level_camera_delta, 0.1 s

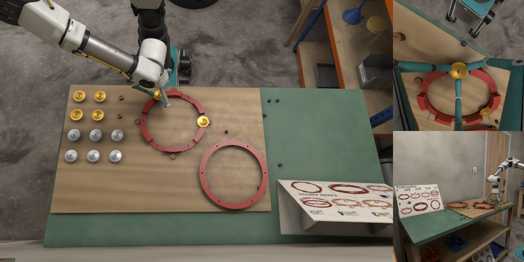R -93 997 490, 0 100 0, 100 0 0, 35, tips 0 -23 166, 22 12 167, -21 12 167. Base. Camera 1020, 5 94 33, 100 -6 0

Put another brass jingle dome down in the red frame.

R500507500500500500485t500502499i497498499m504498498
